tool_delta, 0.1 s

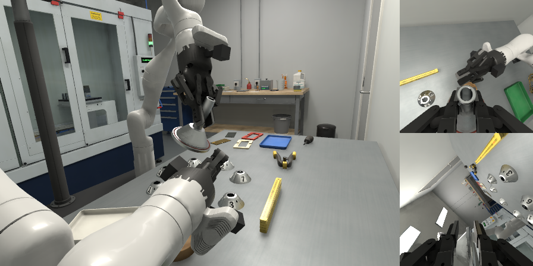R 17 178 439, 36 0 93, -59 78 23, 28. L 3 84 489, 11 85 -51, -74 -27 -61, 20. Camera 365, -1 25 97, 100 5 0

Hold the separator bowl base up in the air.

R497500503 L500500498500500500480
